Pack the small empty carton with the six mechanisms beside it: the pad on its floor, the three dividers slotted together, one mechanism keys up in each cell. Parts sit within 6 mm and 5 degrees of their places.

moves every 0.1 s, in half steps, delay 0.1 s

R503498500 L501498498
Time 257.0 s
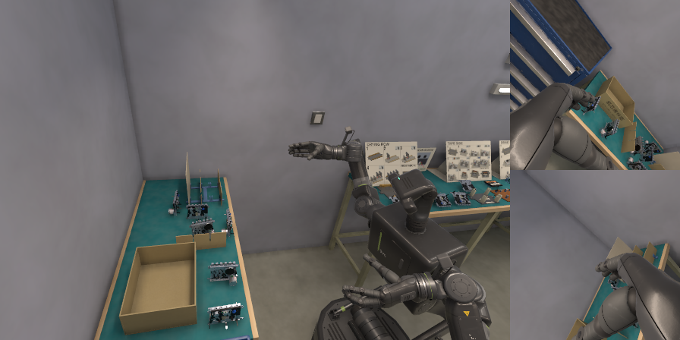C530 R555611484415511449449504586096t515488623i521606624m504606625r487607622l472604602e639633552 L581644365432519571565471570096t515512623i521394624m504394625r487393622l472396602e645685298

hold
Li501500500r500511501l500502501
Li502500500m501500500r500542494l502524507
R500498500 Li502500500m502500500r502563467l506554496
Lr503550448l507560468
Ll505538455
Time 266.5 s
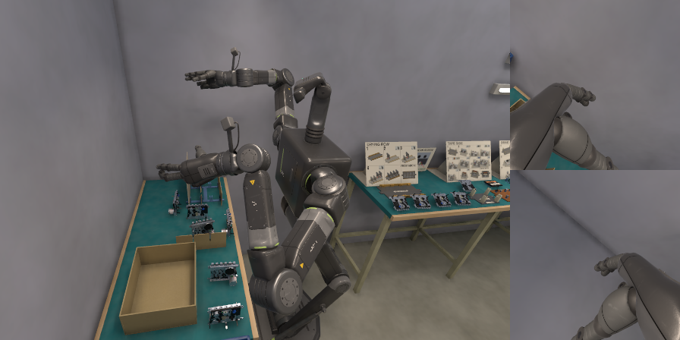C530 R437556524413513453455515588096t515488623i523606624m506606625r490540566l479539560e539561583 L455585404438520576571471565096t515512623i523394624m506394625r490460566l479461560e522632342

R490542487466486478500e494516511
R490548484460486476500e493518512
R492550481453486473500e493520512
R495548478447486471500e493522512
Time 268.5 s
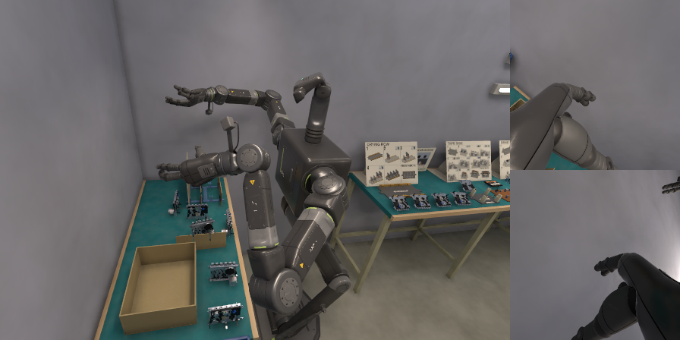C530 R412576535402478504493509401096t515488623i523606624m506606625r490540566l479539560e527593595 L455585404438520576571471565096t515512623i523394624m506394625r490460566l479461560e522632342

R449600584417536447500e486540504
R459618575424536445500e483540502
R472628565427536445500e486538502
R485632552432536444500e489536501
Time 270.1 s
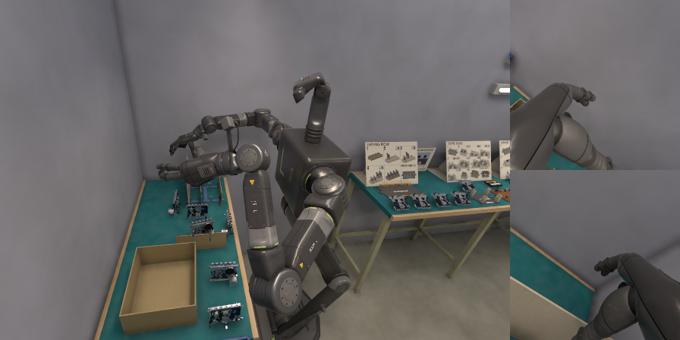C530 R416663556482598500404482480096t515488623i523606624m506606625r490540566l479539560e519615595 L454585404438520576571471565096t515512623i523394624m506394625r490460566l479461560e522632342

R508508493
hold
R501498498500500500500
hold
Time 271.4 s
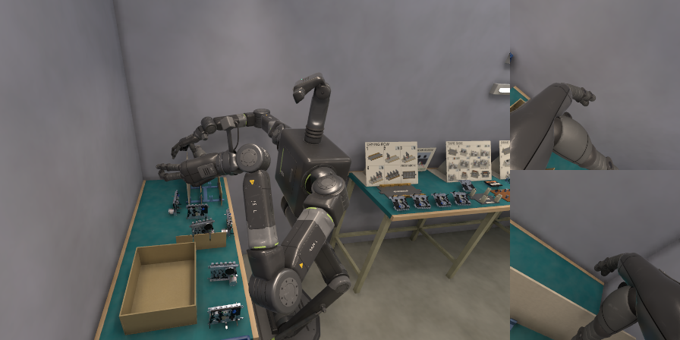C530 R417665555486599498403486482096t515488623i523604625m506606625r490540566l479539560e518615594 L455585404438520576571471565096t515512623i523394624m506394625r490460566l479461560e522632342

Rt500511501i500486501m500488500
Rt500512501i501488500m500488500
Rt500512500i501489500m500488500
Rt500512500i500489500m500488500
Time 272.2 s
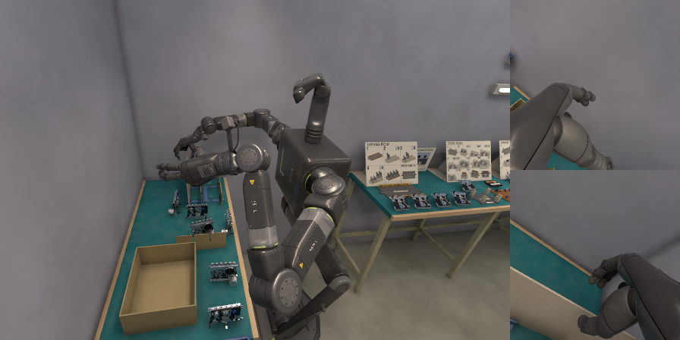C530 R417665555486599498403486482043t515517625i524574626m506576625r490540566l479539560e518615594 L455585404438520576571471565096t515512623i523394624m506394625r490460566l479461560e522632342

Rt500502500m500497500
Rt500501500i500497500m500498500
Rt500509498i499494499m500493498r500500498l500501498
Rt500501500i500501500m500499500r500500499l500501500
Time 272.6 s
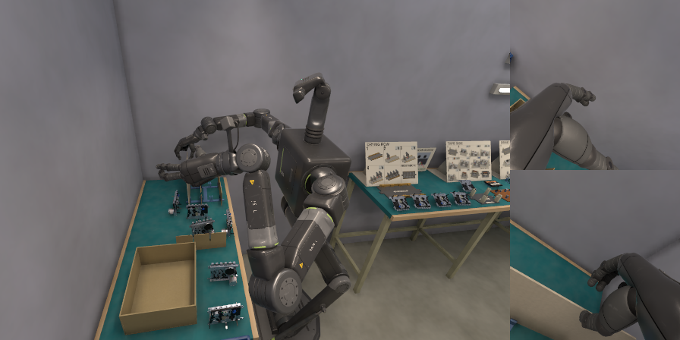C530 R417665555486599498403486482034t515522624i524570625m506571625r490540566l478539559e518615594 L455585404438520576571471565096t515512623i523394624m506394625r490460566l479461560e522632342

Ri500502500r500500501
Rm500503501r500500501
hold
hold
R507510498t500506500i500495500m500495500
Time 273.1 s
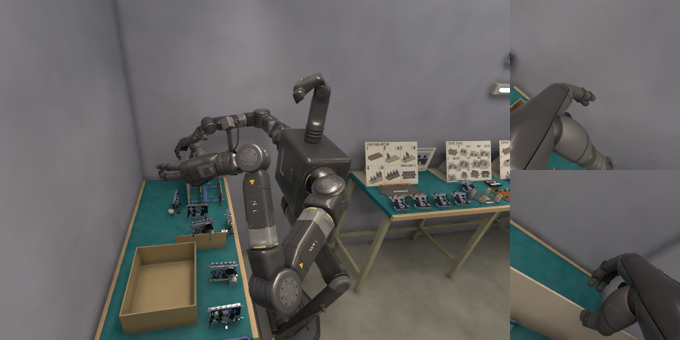C530 R417665555486599498403486482036t515521625i524572625m506572625r490540566l478540560e518615594 L455585404438520576571471565096t515512623i523394624m506394625r490460566l479461560e522632342

R510522497
R511536499498500499500t500506500i500495500m500495500
R508540499t500505500i500495500m500495500
R506538499t500505500i500495500m500495500
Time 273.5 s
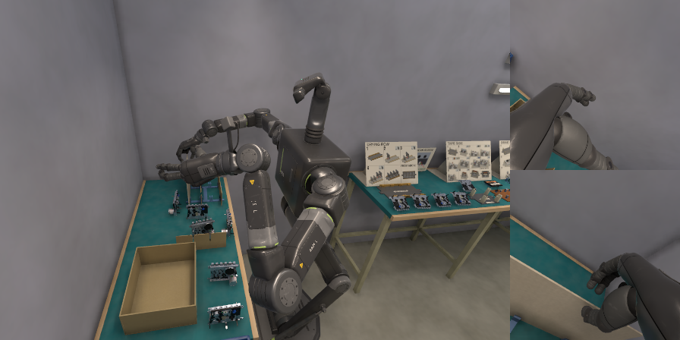C530 R419671555487599498403487482023t515528625i524566625m506566625r490540566l478540560e519615595 L455585404438520576571471565096t515512623i523394624m506394625r490460566l479461560e522632342

R502528497t500504500i500495500m500495500
R501514498t500505500i500495500m500495500
Rt500505500i500495500m500495500
R501498498t500505500i500494500m500495500
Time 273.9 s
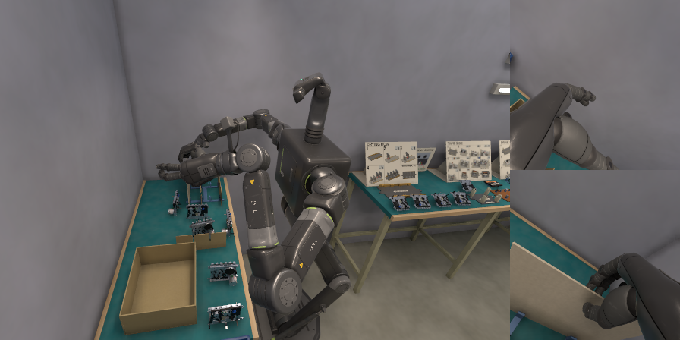C530 R419675555487599497403487482010t515534625i524559626m506559625r490540566l478540560e519616594 L454585404438520576571471565096t515512623i523394624m506394625r490460566l479461560e522632342

Rt500505500i500494500m500495500
Rt499505500i500494500m500495500
Rt499505500i500495500m500495500
Rt500502499i500498499m500499499
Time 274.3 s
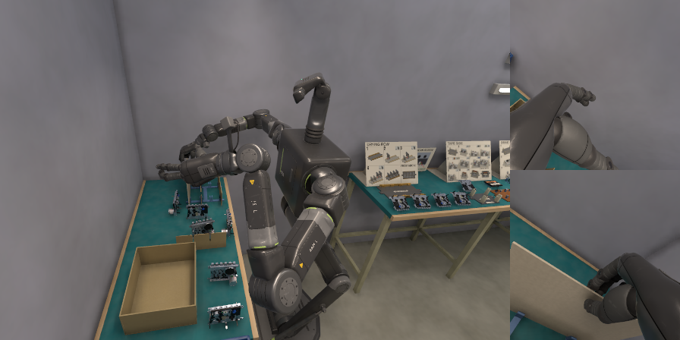C530 R419675555487599497403487482001t515538625i524554626m506554626r490540566l478540560e519616594 L455585404438520576571471565096t515512623i523394624m506394625r490460566l479461560e522632342

Rt502518492i498491496m500492495r500500498l501500499
Rt505534482i496484492m499485491r500500497l501500497
Rt507542473i494479488m498480487r500500497
Rt506541475r500500497l501500497
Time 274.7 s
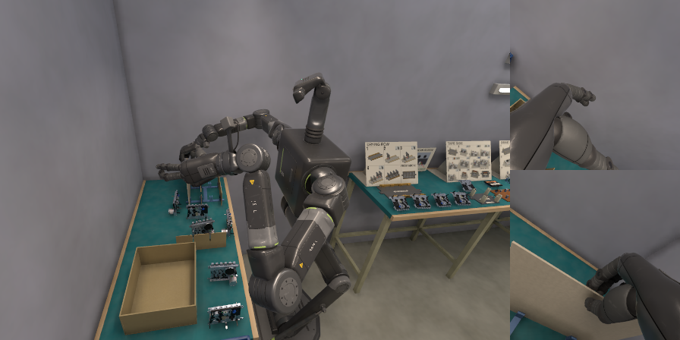C530 R419676555487599497403487482000t516540624i527551625m505552625r490540563l479540557e519616594 L454585404438520576571471565096t515512623i523394624m506394625r490460566l479461560e522632342

Ri491480489r500500497
Rt506540475r500500497l500500498
Rr500500497l500500498
hold
Rr500501497l500501498
hold
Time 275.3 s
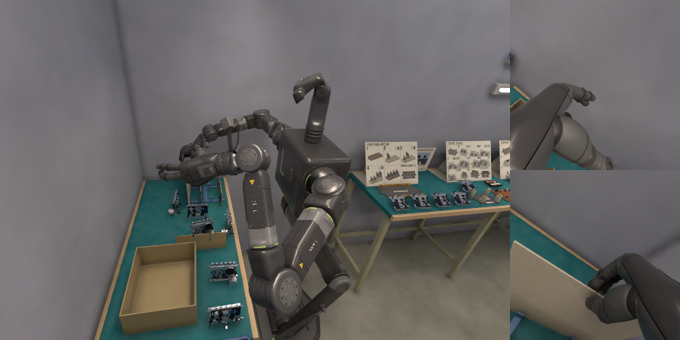C530 R419676555487599497403487482000t515541623i524553625m506553625r491540559l479540554e519616594 L455585404438520576571471565096t515512623i523394624m506394625r490460566l479461560e522632342

R501484498
R501462498t507539475r499501499l500501498
R501432496
R503406490500500503500
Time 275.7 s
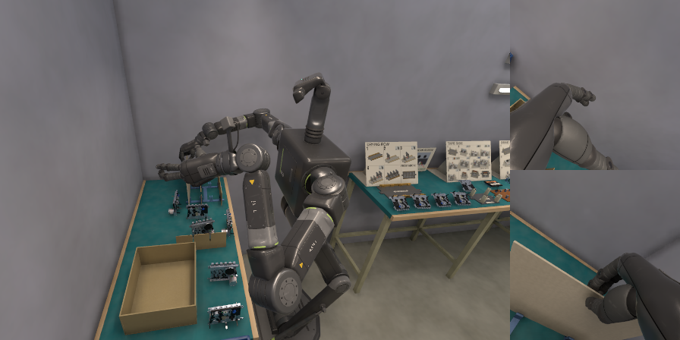C530 R419669555487599497403487482000t515542623i524553625m506553625r490541557l478541551e519614595 L454585404438520576571471565096t515512623i523394624m506394625r490460566l479461560e522632342

R505394474498498506500i494478488r500501499
R508398451498498509500
R511418425498498509500
R514442402497496510500
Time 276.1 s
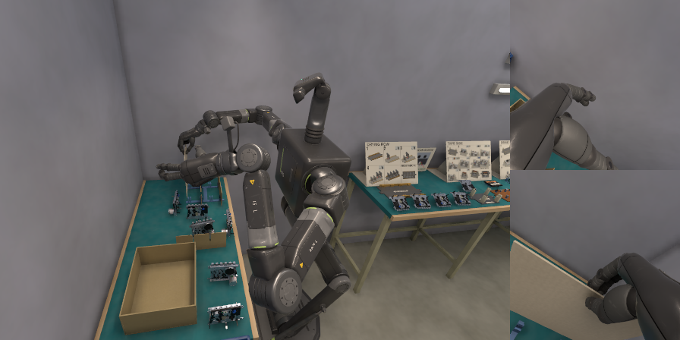C530 R420650547482598496404481481000t515542623i524553625m506553625r490542556l478542551e519612595 L455585404438520576571471565096t515512623i523394624m506394625r490460566l479461560e522632342

R518468387496496512500
R519486382496496512500
R517496381496496512500
R517500378497496513500
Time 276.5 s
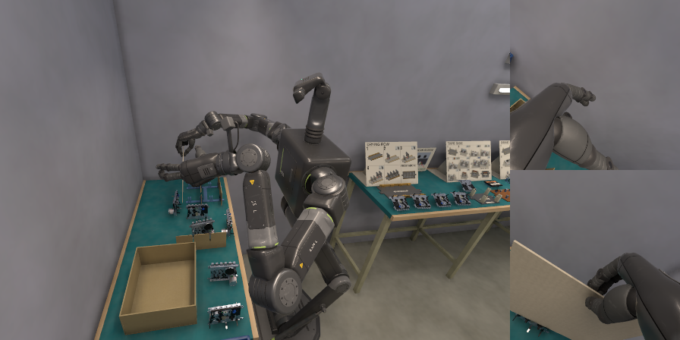C530 R423646524474596493406473479000t515542623i524553625m506553625r490542556l478542551e510625590 L455585404438520576571471565096t515512623i523394624m506394625r490460566l479461560e522632342

R519500380497496513500
R517500381497496513500
R517500381496496515500
R519500380496496515500
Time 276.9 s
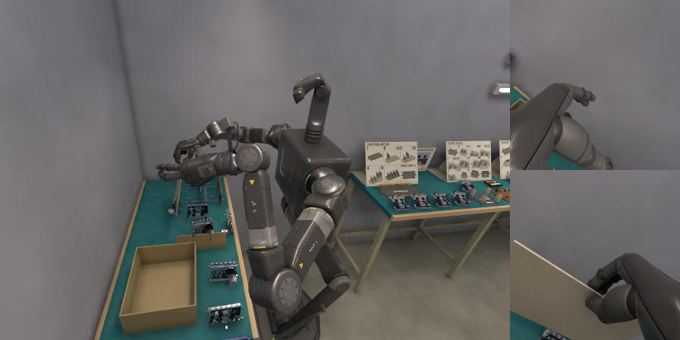C530 R426646500465593490410464477000t515542623i524553625m506553625r490542556l478542551e497640577 L454585404438520576571471565096t515512623i523394624m506394625r490460566l479461560e522632342

R520498381494496513500
R520498381494496513500
R519500382496496515500e452542403
R519500382496496515500e457536403
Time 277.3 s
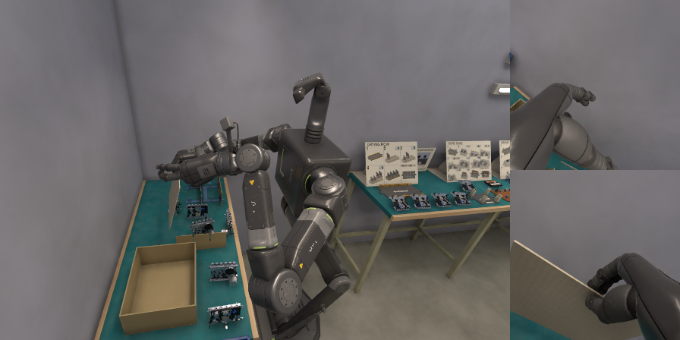C530 R430646476457589486414455476000t515542623i524553625m506553625r490542556l478542551e486651558 L454585404438520576571471565096t515512623i523394624m506394625r490460566l479461560e522632342

R519500382496494515500
R519502382496494515500
R520500384496496515500
R519500385497496513500e481518395
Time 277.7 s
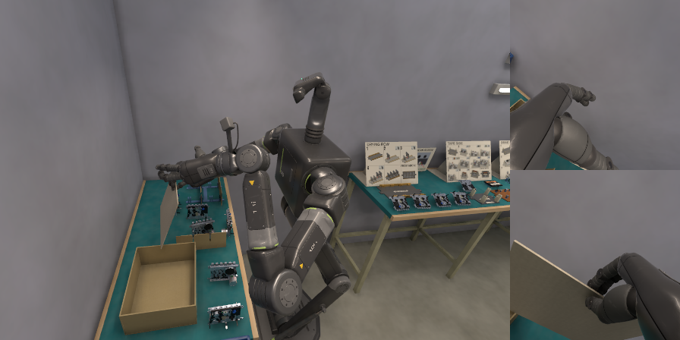C530 R433647452449584482420446475000t515541623i524553625m506553625r490542556l478542551e480657537 L454585404438520576571471565096t515512623i523394624m506394625r490460566l479461560e522632342

R519500385496496512500e484510398
R518500384496496512500e490506400
R519500385494496513500e497504401
R519502385496496512500e503502403
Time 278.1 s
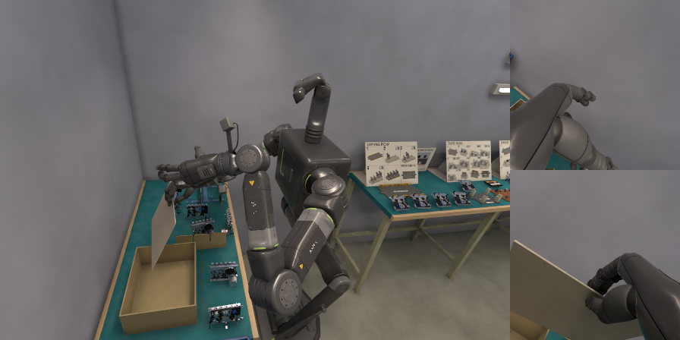C530 R436647425442578479426438474000t515542623i524553625m506553625r490542556l478542551e477659516 L454585403438520576571471565096t515512623i523394624m506394625r490460566l479461560e522632342

R519512392496496512500e509502411
R517520398497496510500e513502419
R514532422498498509500e516506441
R508538458498498506500
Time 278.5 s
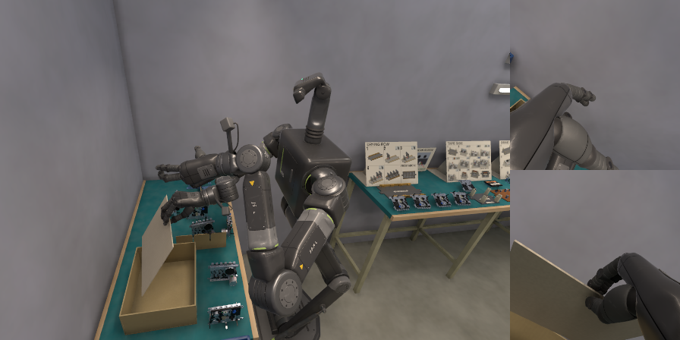C530 R439651408438575477430433474000t515542623i524553625m506553625r490542556l478542551e480659500 L455585403438520576571471565096t515512623i523394624m506394625r490460566l479461560e522632342

R504534488
hold
R502504504
Rt507539476i493477487r500501500
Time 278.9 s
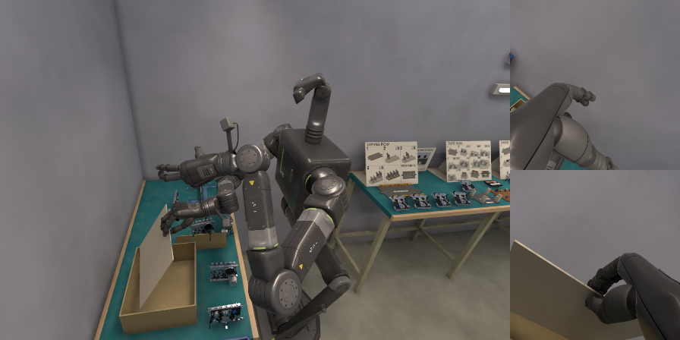C530 R439655406437574476431432474000t515541623i524553625m506553625r490542556l478542551e481661500 L454585404438520576571471565096t515512623i523394624m506394625r490460566l479461560e521632342

hold
hold
hold
R501496506
R501496508
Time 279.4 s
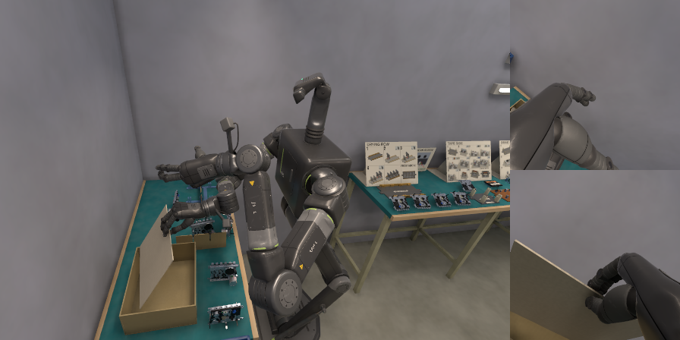C530 R439656406437574476431432474000t515541623i524553625m506553625r490543556l478542551e481661500 L454585403438520576571471565096t515512623i523394624m506394625r490460566l479461560e522632342

hold
hold
hold
R502518501499498504500
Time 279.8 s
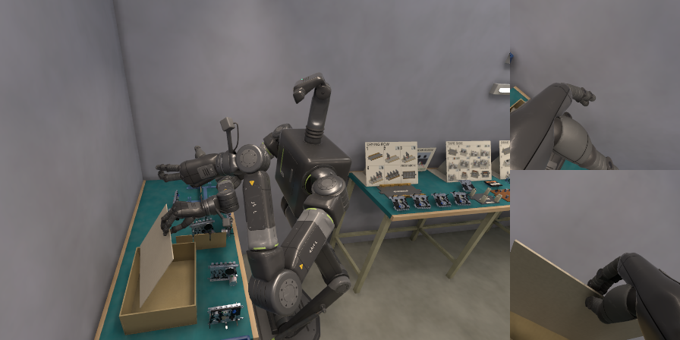C530 R439655406437574476431432474000t515541623i524553625m506553625r490543556l478542551e481661500 L454585403438520576571471564096t515512623i523394624m506394625r490460566l479461560e522632342

R502538501497498508500
R498556496497504508500
R494564488497512508500e525520479
R495568478497522508500e523510455
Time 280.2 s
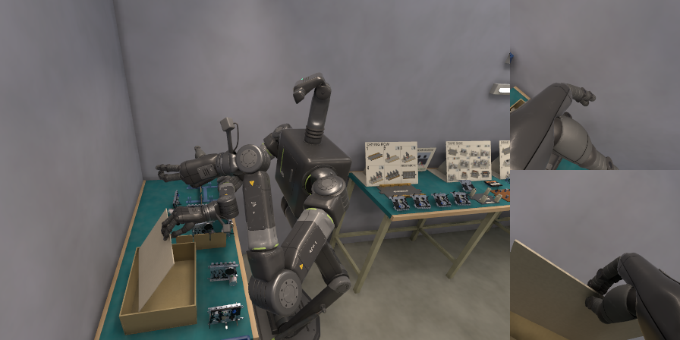C530 R438664405434571476433429476000t515541623i524553625m506553625r490543556l478542551e485665500 L454585404438520576571471565096t515512623i523394624m506394625r490460566l479461560e522632342

R497568472498526509500e516494441
R499568479497520510500e504486450
R499568492496510512500e504492472
R500564503497504510500e511506489
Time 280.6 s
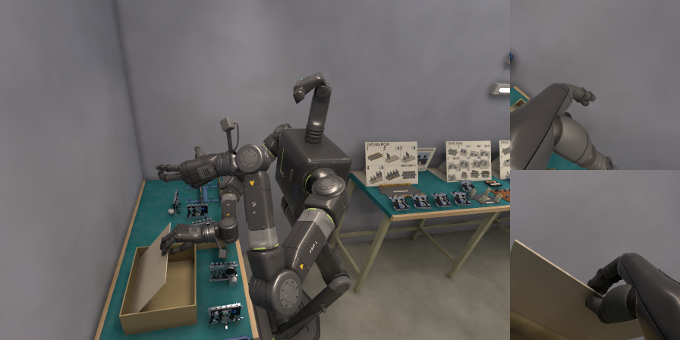C530 R437678401426566484436425487000t515541623i524553625m506553625r490543556l478542551e487664492 L455585403438519576571471565096t515512623i523394624m506394625r490460566l479461560e522632342

R505554504498500509500e516512492
R505538504
R502526501499500504500
hold
